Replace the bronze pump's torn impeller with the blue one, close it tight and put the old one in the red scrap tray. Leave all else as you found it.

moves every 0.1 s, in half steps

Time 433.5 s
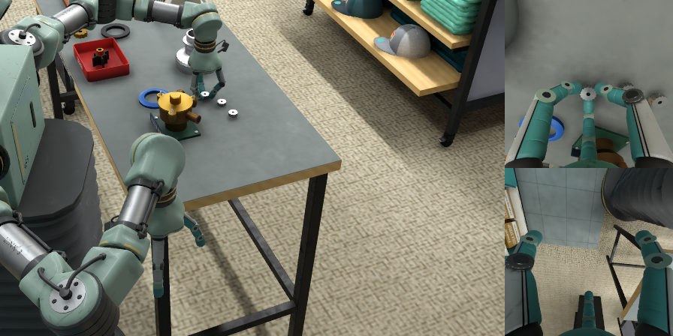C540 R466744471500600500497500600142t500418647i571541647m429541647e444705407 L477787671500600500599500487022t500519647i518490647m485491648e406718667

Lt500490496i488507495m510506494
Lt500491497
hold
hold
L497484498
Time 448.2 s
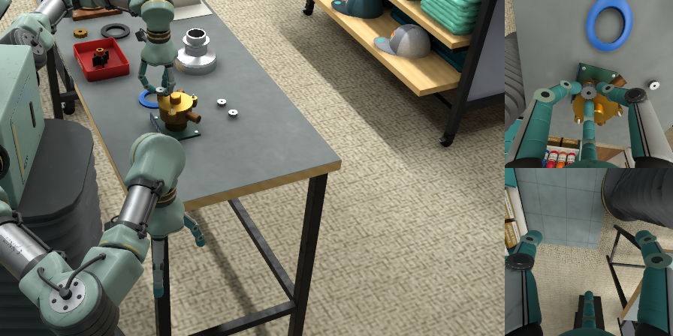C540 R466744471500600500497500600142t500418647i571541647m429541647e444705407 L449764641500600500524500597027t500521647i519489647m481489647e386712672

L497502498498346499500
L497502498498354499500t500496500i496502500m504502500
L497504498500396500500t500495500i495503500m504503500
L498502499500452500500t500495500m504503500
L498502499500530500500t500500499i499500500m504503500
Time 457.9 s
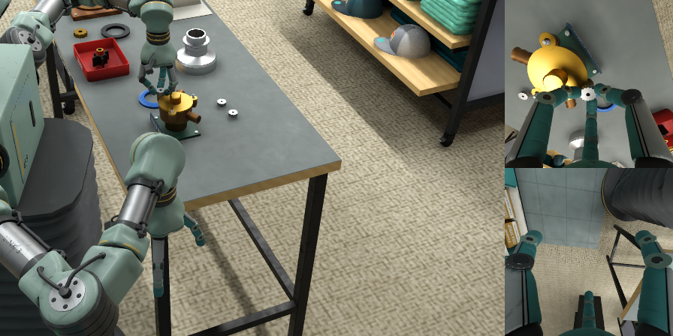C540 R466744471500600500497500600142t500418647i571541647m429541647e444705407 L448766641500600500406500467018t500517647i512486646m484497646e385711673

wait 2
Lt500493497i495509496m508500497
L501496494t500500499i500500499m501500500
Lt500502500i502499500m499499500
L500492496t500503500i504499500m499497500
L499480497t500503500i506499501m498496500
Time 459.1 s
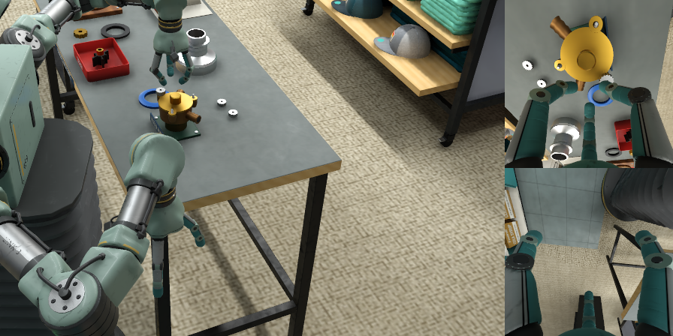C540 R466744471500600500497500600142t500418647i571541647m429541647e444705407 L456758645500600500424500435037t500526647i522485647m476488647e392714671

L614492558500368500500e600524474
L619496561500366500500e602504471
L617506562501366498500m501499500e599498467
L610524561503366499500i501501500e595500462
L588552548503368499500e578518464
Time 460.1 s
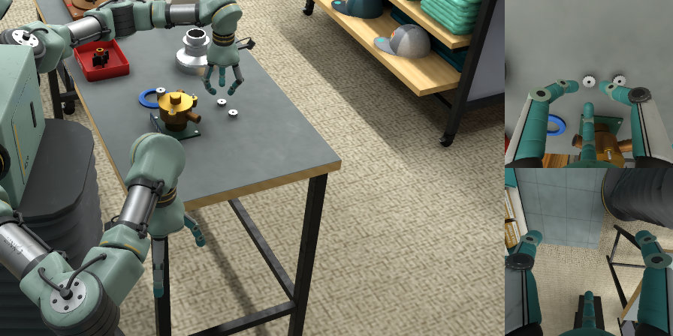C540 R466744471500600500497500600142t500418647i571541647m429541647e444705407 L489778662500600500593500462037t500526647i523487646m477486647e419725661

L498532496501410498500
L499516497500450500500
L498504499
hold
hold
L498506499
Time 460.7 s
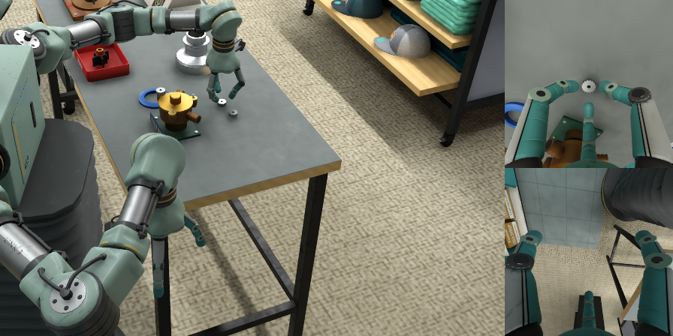C540 R467744471500600500497500600142t500418647i571541647m429541647e444705407 L489781662500600500600500493037t500526647i523487646m477486647e419728660

L500514500
L500522500
L500522500t500494499i496502500m503502500
L498520499m504503500
L498516499t500494500i496502500
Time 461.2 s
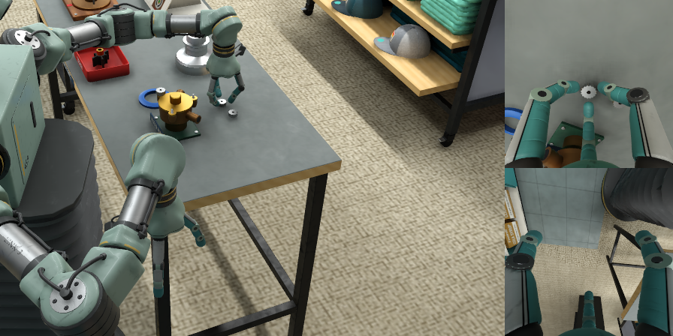C540 R467744471500600500497500600142t500418647i571541647m429541647e444705407 L489786663500600500600500492031t500523647i521488647m479488647e419730660

L497510498t500495500i496502500m504503500
Lt500496500i496502500m504503500
L498500499t500495500i496502500m504502500
Lt500500499i496502500m501500500
Lt500498499i497502499m503502499
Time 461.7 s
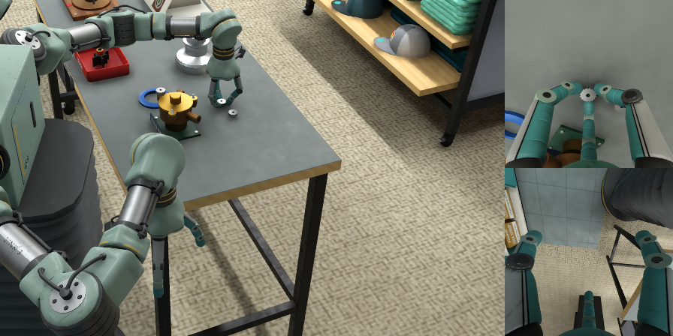C540 R466744471500600500497500600142t500418647i571541647m429541647e444705407 L489787663500600500600500492022t500518647i517490647m483490647e419731659

Lt500494497i492505496m509506496
Lt500491497i491505495m511507495
Lm510506495
Lm510505495
hold
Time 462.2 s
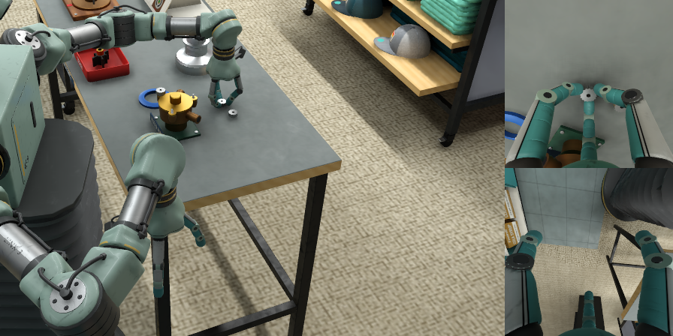C540 R467744471500600500497500600142t500418647i571541647m429541647e444705407 L489788663500600500600500492020t500517647i516491646m483491647e419731659

L497492498i492505496
L497480498
L498464499501478498500
L498448499501436498500e507474504
L498436496500398500500e507466504
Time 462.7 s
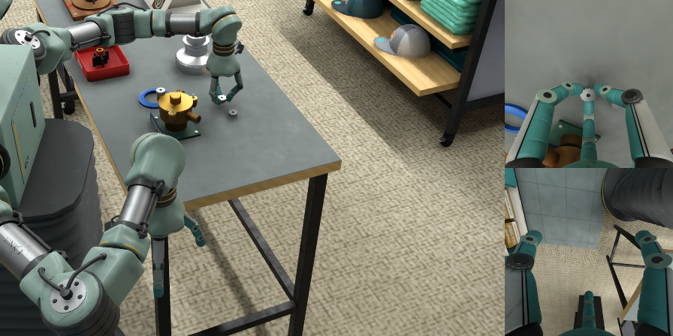C540 R467744471500600500497500600142t500418647i571541647m429541647e444705407 L489784663500600500600500498020t500517647i516491646m484491647e419729660

L496422495500376500500e506456506
L493414492500370500500t500492496i491506495m511506494e506454506
L487410486498368499500t500491495i489507494m512507493e500450509
L478416474498370499500t500489495i488508493m513508493e494454510
L466428462498372499500
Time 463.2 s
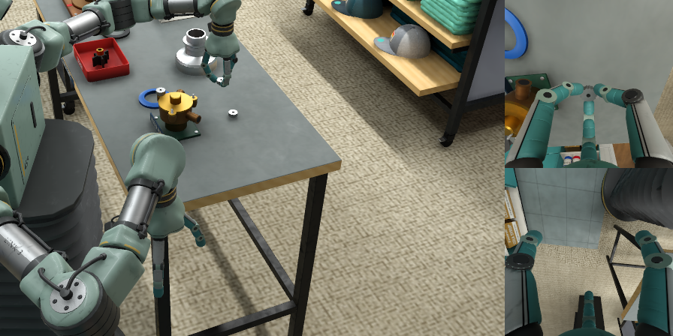C540 R467744471500600500497500600142t500418647i571541647m429541647e444705407 L488767661500600500557500582020t500517646i516491646m484491646e418719663

L458444448500372500500
L451464440500370500500
L449478436500368500500
L448490438498368499500
L452494443498368499500
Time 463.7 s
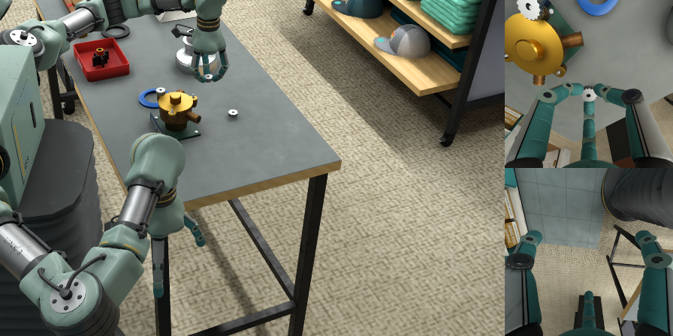C540 R466744471500600500497500600142t500418647i571541647m429541647e444705407 L480759650500600501476499597019t500517646i516491646m484491646e412720665

L457498450497370501500
L465500457497372501500e493516500
L470504464498374499500e492506502
L476506470498386499500e492504502
L481510480500422500500e495504501
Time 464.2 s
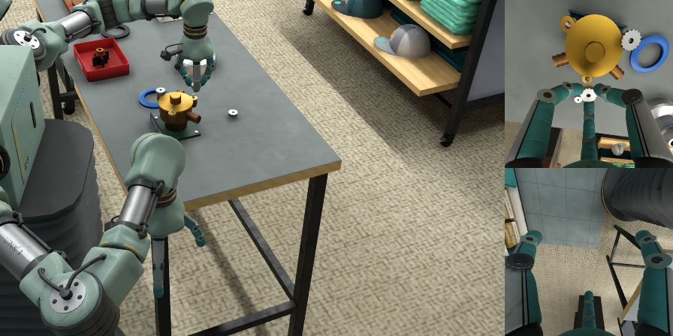C540 R467744471500600500497500600142t500418647i571541647m429541647e444705407 L471760640500600501405500531019t500517646i516491646m484491646e409723666

L488510489e497502501
L494508494t500490496i489507495m512507494
Lt500493497i493505497m509505496
L499498497498500499500
L498498499i492505496
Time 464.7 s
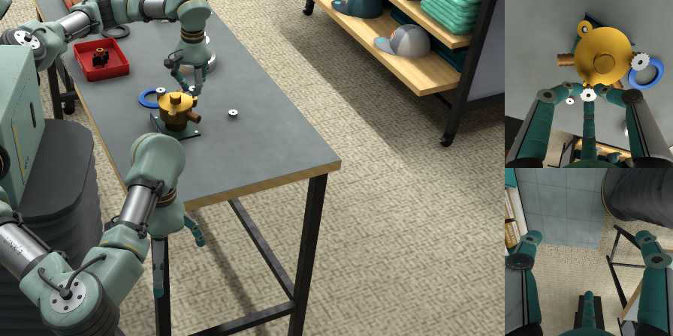C540 R467744471500600500497500600142t500418647i571541647m429541647e444705407 L470762639500600500401500514020t500517646i516491646m484491646e408723666

hold
hold
L498500499
L498502499
L498506499
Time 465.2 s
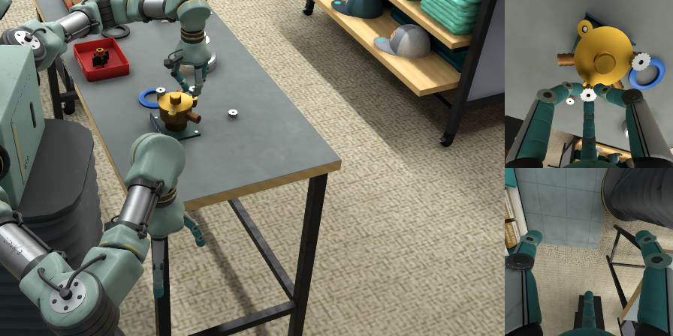C540 R466744471500600500497500600142t500418647i571541647m429541647e444705407 L470762639500600500401500514020t500517646i516491646m484491646e408723666

L497508498
L497508498
L497508498
L498506499
L498506499502508501500
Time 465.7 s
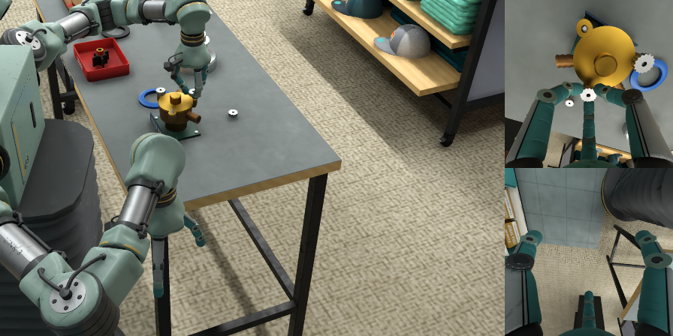C540 R466744471500600500497500600142t500418647i571541647m429541647e444705407 L470764639500600500401500514020t500517646i516491646m484491646e408724666

L498502499502546501500
L498500499502592501500
L498498499500628500500
L498498499500642500500
L498498499500646500500
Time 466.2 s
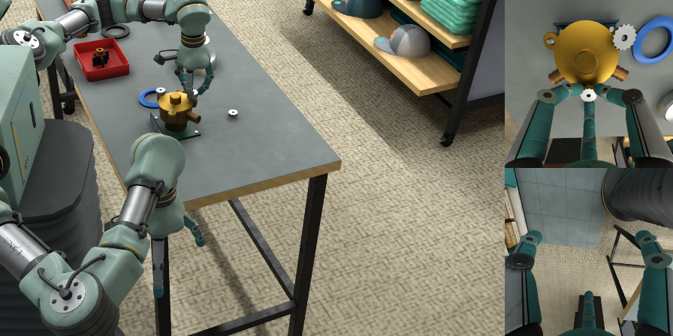C540 R466744471500600500497500600142t500418647i571541647m429541647e444705407 L470765639500600500428500569020t500517646i515491646m483491646e407721667

L498498499500646500500t500491496i492507496m511505495
L499498497500648500500t500490495i491508494m512506494
L498498496500648500500t500489495i489509494m514507493
L498498496502648501500
L498498496502646501500
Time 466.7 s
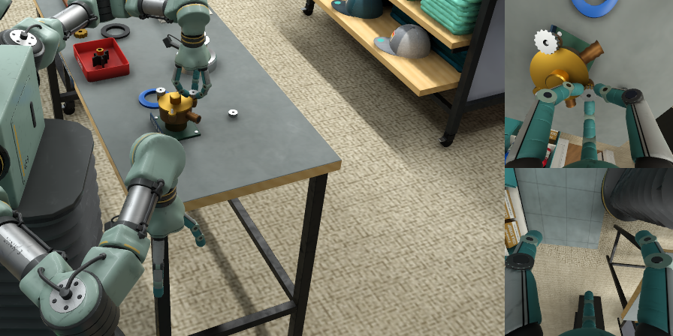C540 R466744471500600500497500600142t500418647i571541647m429541647e444705407 L470765639500600500526500597019t500517646i515491646m484492646e407717667

L497498498502646501500
L497498498500646500500
L497498498500648500500
L497498498500648500500
L497498498502648501500
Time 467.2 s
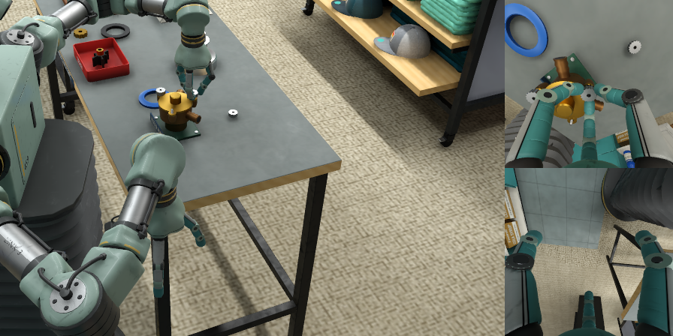C540 R467744471500600500497500600142t500418647i571541647m429541647e444705407 L470765639500600500594500534019t500517646i516492646m484492646e406714668

L497498498502646501500
L497498498502646501500
L497498498499646502500
L497498498499648502500
L497498498500648500500
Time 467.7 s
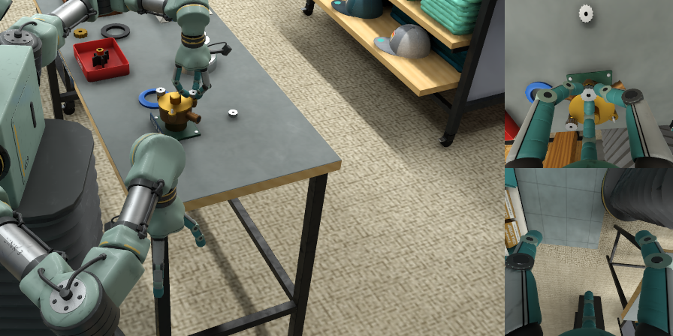C540 R467744471500600500497500600142t500418647i571541647m429541647e444705407 L470765639500600500568500426019t500517646i516492646m484492646e406712668

L497498498502648501500
L497498498502646501500
L497498498502646501500
L496498500500646500500
L497498501500648500500
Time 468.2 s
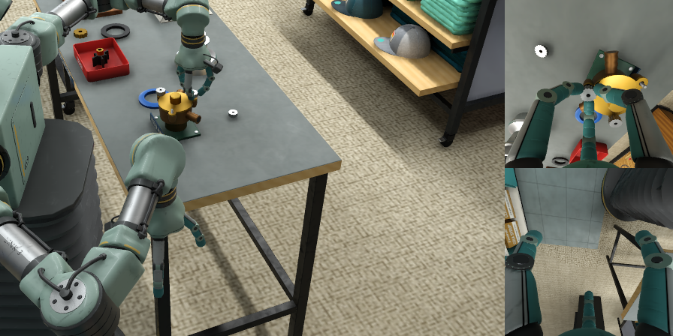C540 R467744471500600500497500600142t500418647i571541647m429541647e444705407 L470765639500600500478500402019t500517646i516491646m484491646e406710668

L498498499500640500500
L498498499500600500500
hold
L498498499500518500500t500493497i493506496m508504496
hold
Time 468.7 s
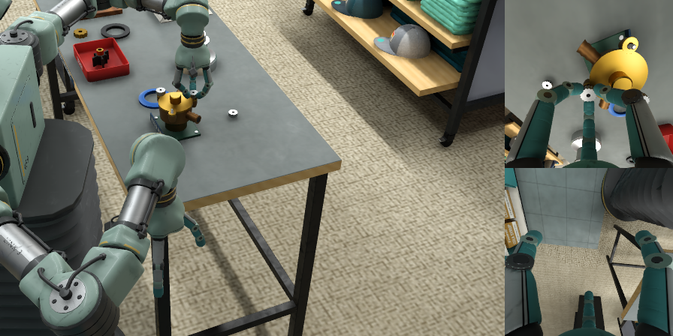C540 R466744471500600500497500600142t500418647i571541647m429541647e444705407 L470765639500600500417500444019t500517646i516491646m484491646e406708668

hold
hold
L498496499t500496498i496503498m505502498
L498496499500492500500t500499500i500500501m501500500
L498492499500450500500t500502500i501499500m499499500
L498492499500402500500t500503500i502499500m498499500
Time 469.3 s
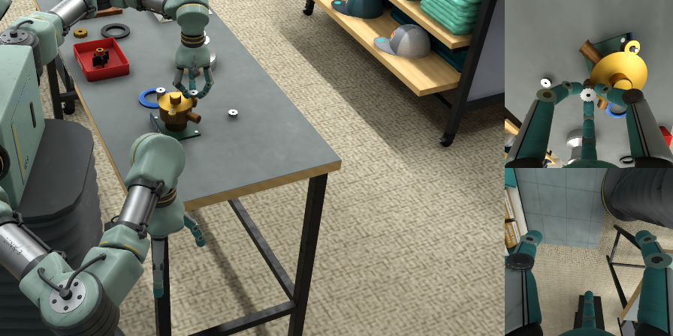C540 R466744471500600500497500600142t500418647i571541647m429541647e444705407 L470765639500600500426500433023t500519647i518491647m483490647e406709668

L498492499500366500500i502499499
L498494499500352500500
L498496499501346498500t500501500
L497496498501346498500t500501500
L497496498501346498500t500501500
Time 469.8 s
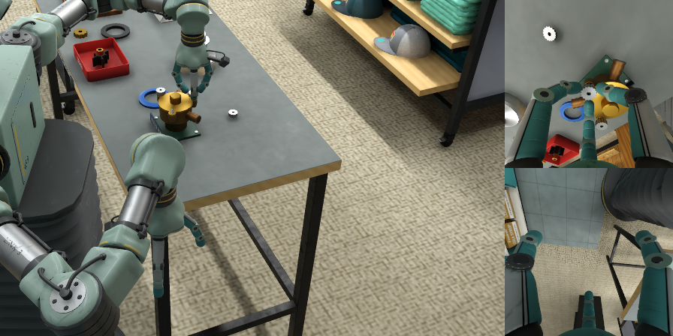C540 R467744471500600500497500600142t500418647i571541647m429541647e444705407 L470764639500600500513500401026t500521646i519490646m481489646e406711668

L499496497498346499500t500501500
L498498499498344499500
L498498499498344499500
L498498499500346500500
L498498499500346500500
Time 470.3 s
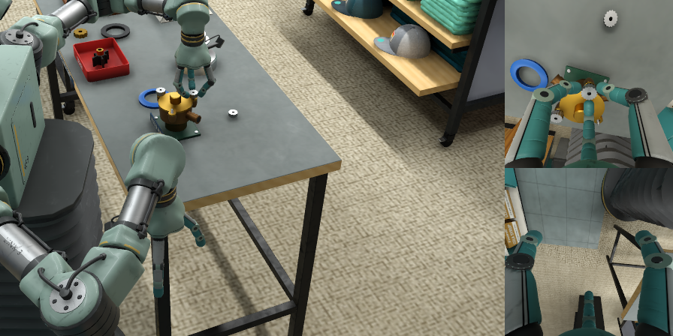C540 R466744471500600500497500600142t500418647i571541647m429541647e444705407 L470764639500600500598500479027t500522646i519490646m481489646e406713668

L499498497500346500500
L497496498500346500500
L497496498501346498500
L497496498500346500500
L498498499500346500500e506512497
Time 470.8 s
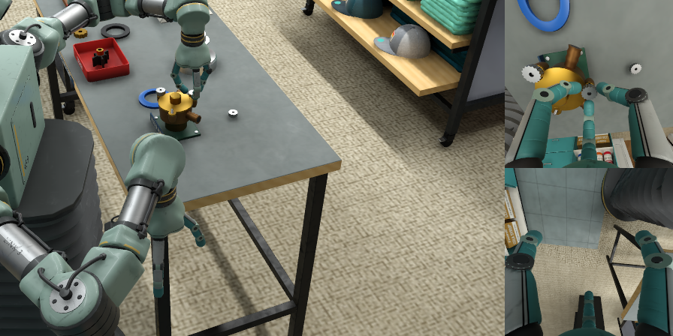C540 R466744471500600500497500600142t500418647i571541647m429541647e444705407 L470764639500600500570500572027t500522646i519490646m481489646e407716668

L498498499498344499500
L498498499501344498500
L498498499501346498500
L498500496500346500500
L499500497498354499500t500496500i497501500m503502500
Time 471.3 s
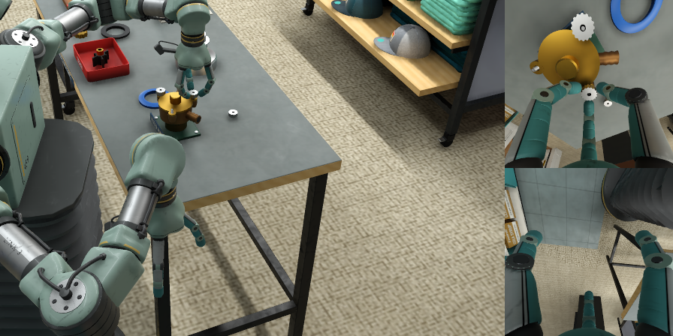C540 R466744471500600500497500600142t500418647i571541647m429541647e444705407 L470765639500600501465499594027t500522646i519490646m481489646e407720667

L498502499498396499500t500495500m504502500
L498502499500452500500i496501500m504502500
L498500499500530500500t500501500i496502501m500500499
L497500498500594500500t500497499i498501500m503502499
L497498498500634500500t500493497i494504497m508505496
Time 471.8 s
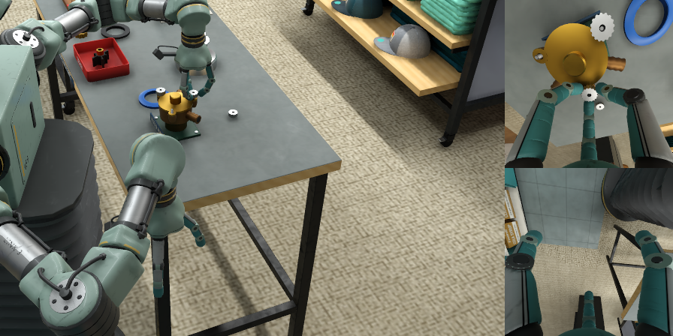C540 R466744471500600500497500600142t500418647i571541647m429541647e444705407 L470765639500600500444500583023t500520647i516490647m483490647e407721667

L498498499502650501500t500488495i490507493m514508494
L498498499502654501500t500488495i488508493m515508493
L498496499500654500500i489507493
L497496498500654500500m513507493
L497496498500654500500
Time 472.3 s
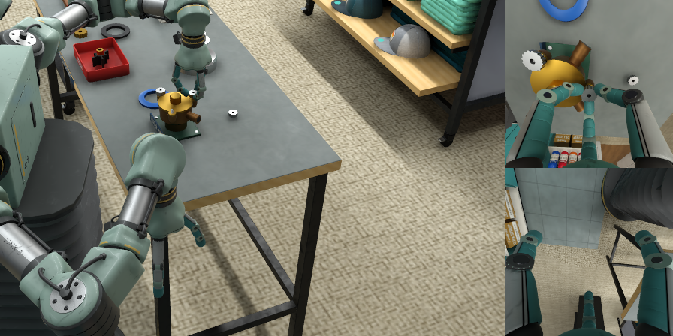C540 R467744471500600500497500600142t500418647i571541647m429541647e444705407 L470765639500600500558500581019t500518646i515491646m485491646e407717668

L497496498500656500500i489508494
L497496498500654500500
L497496498500654500500
L497496498502654501500
L499496497502656501500
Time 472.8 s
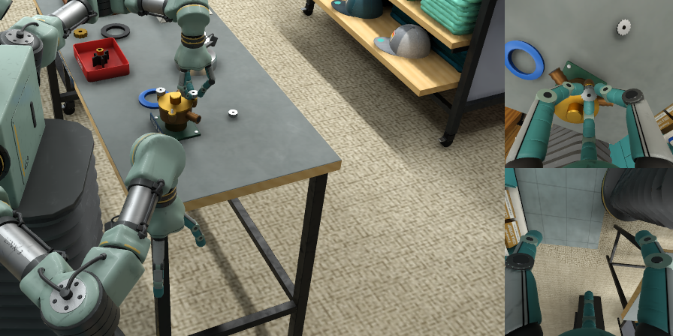C540 R467744471500600500497500600142t500418647i571541647m429541647e444705407 L470766639500600500598500482019t500518647i515492646m485491646e406714668

L499496497500656500500
L498496499500654500500
L497496498500654500500t500491496i490507495m511505495
L497496498500654500500t500493497i492506496m509504496
L497496498500656500500t500492496i491506495m510505495
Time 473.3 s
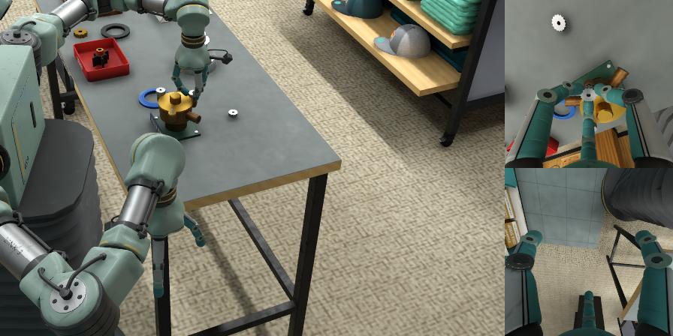C540 R467744471500600500497500600142t500418647i571541647m429541647e444705407 L470765639500600500527500404020t500518646i516491646m485490646e406711668

L498496499500656500500t500491496i489507494m511507495
L498496499500654500500t500490495i487508492m512508493
L498496499500654500500
L497496498500646500500i488508493
L497496498500606500500
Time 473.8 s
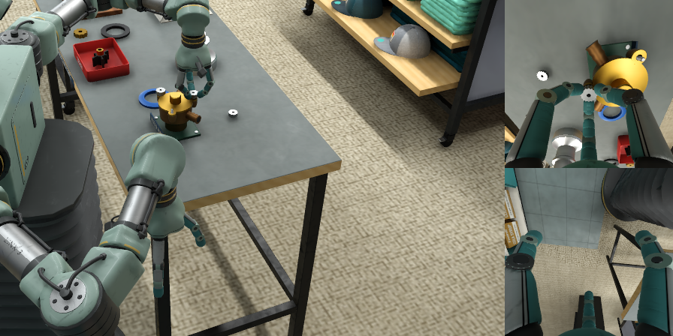C540 R467744471500600500497500600142t500418647i571541647m429541647e444705407 L470766639500600500433500426019t500518646i515491646m485491646e406709668

hold
Lt500493497i492506496m509505496
L497496498501504498500
hold
hold
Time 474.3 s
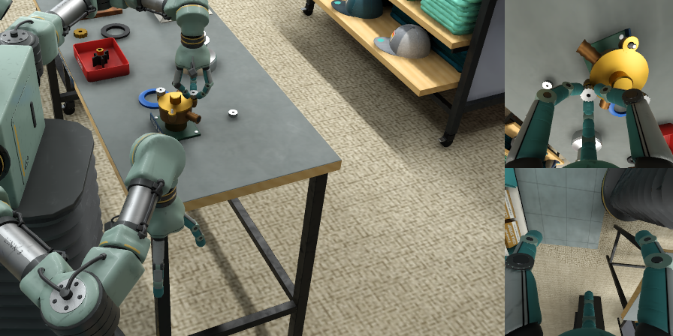C540 R466744471500600500497500600142t500418647i571541647m429541647e444705407 L470766639500600500417500445020t500517646i516491646m485490646e406709668

hold
L498494499t500497499i496503498m504503498
L498494499500492500500t500499500i499500500m501500500
L499490497500450500500t500502500i501499500m499499500
L499490497500402500500t500503500i502499500m498499500
L499490497500366500500
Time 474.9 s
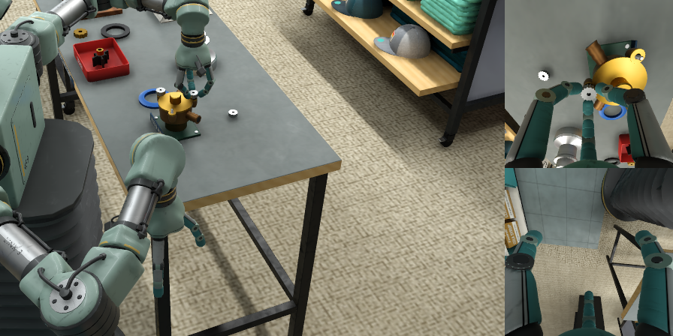C540 R466744471500600500497500600142t500418647i571541647m429541647e444705407 L470765639500600500440500420025t500520647i518490647m483489647e406709668

L497494498500350500500
L498496499500346500500m499500500
L498498499500346500500m499500500
L498496499499346497500m499500500
L497496498499346497500t500501500m499500500
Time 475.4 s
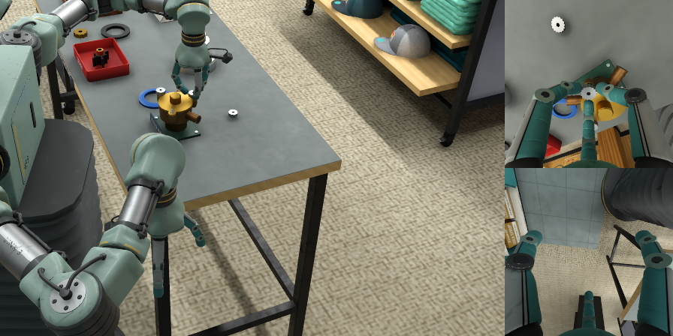C540 R467744471500600500497500600142t500418647i571541647m429541647e444705407 L470764639500600500545500411026t500521647i518490647m482489647e407711668

L497496498501346498500
L498498499500346500500i501499500
L499498497500346500500
L498498499498346499500
L497498498498346499500
